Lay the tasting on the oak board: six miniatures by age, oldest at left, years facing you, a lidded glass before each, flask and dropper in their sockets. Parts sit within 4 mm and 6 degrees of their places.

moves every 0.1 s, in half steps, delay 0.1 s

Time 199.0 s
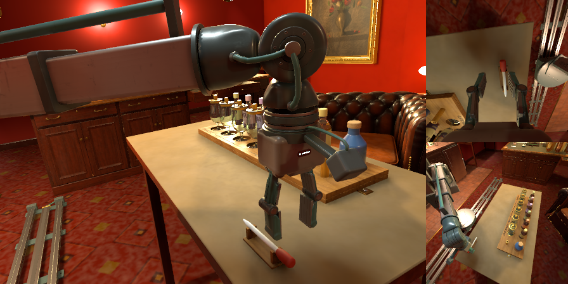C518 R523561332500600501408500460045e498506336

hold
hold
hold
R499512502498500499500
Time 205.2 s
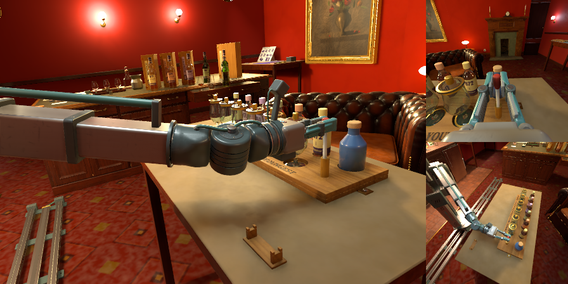C518 R557544391590500543543499410013e481540368

hold
hold
hold
R500500500500500500521
hold
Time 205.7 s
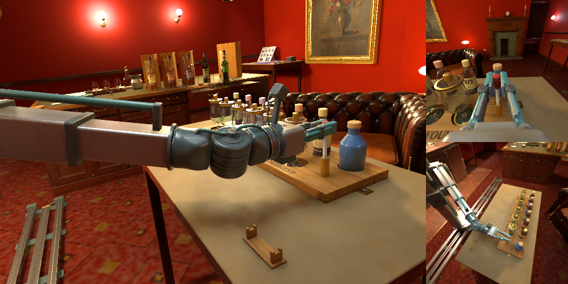C518 R557545391590500543543499410013e481541368

hold
hold
hold
hold
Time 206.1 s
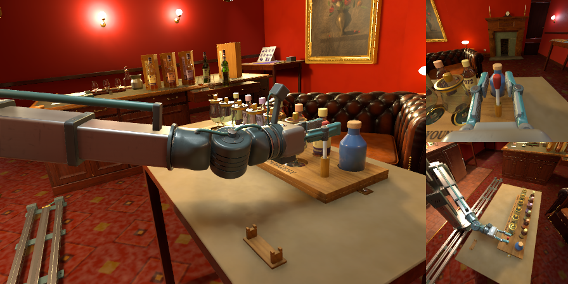C518 R557545391590500543543499410034e481541368

hold
hold
R485498493
R466492484500500500540
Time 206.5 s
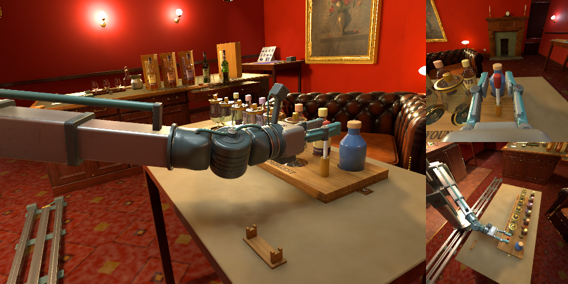C518 R557545391590500543543499410034e481541367

R440472472500500500540
R423450464500500500540
R416428460500500500540
R419416460500500500540
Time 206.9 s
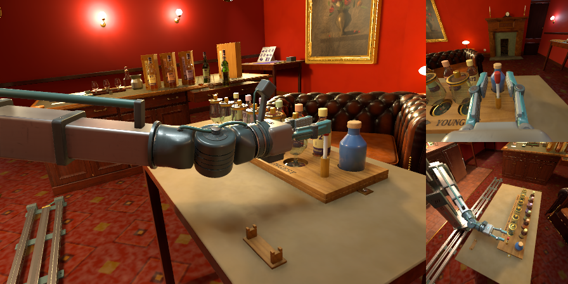C518 R547540386590500543543499410048e469534363

R429418466500500500540
R442428472500500500528
R460448482
R475466489
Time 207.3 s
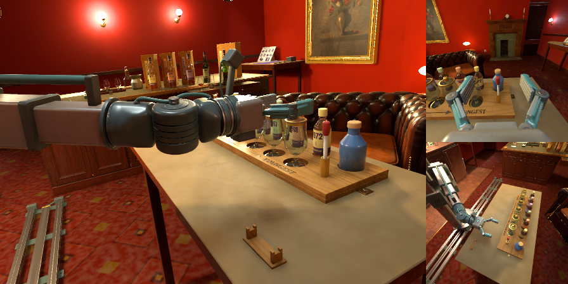C518 R535526380590500543543500410096e458523358

R488482495
hold
hold
hold
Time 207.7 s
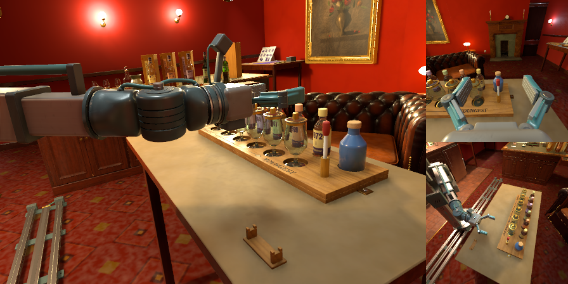C518 R532523379590500543543499410096e456521358

hold
hold
hold
hold
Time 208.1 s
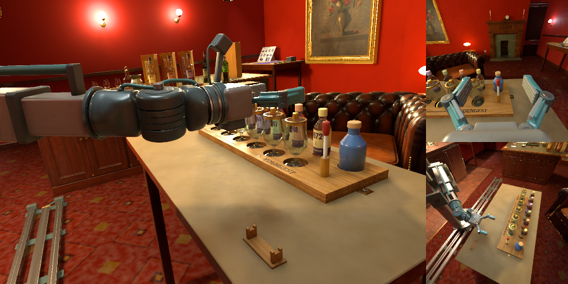C518 R532523379590500543543500410096e456521358

hold
hold
hold
hold
